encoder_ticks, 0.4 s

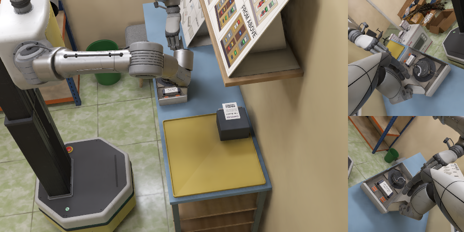R joints 98 43 -130 98 2 16 60, 592 -35 941, 20 3 -98, -23 97 -2, 28, tips 16 31 132, 24 73 133, 6 78 134, -11 80 131. L joints 47 56 -48 106 97 -67 -64, 601 191 942, 20 -4 -98, 32 95 2, 27, tips 16 -32 132, 24 -72 134, 6 -78 134, -11 -85 131. Torso joints 787. Base. Camera 455 -1254 2170, 5 64 -77, 99 -15 -6
3159,2533,573,3159,2075,2228,2734,28,16,31,132,24,73,133,6,78,134,-11,80,131,2586,2681,1504,3253,3149,1286,1319,27,16,-32,132,24,-72,134,6,-78,134,-11,-85,131,787,0,0,2048

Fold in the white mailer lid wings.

3169,2523,569,3181,2087,2180,2767,0,17,53,126,23,59,131,6,67,132,-11,73,131,2581,2682,1496,3281,3109,1308,1388,0,17,-48,129,23,-63,133,6,-68,133,-11,-80,131,787,0,0,2048
